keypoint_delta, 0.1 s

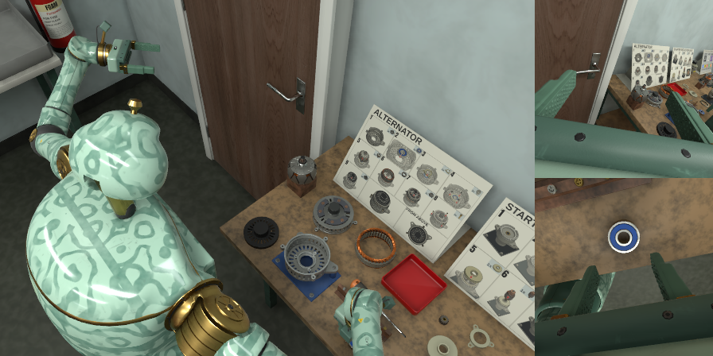R 186 1210 397, 1 100 0, 66 -1 -76, 63. L -366 875 1118, 99 15 1, 3 -12 -99, 110. Base. Camera 1283, -2 80 60, 100 3 0

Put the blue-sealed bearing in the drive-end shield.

R503499496500499499500499499 L500500500
